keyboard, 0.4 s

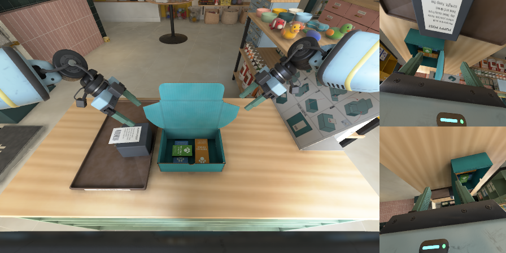R 213 354 419, -58 82 -2, 4 0 -100, 60. L -199 360 363, 56 83 1, -1 -1 100, 93. Base. Head 0 50. Camera 537, 0 77 64, 100 0 0

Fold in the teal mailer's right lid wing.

R> a13 r1 w10 e1 j1 L> d40 r2 w2 e1 l5 x37
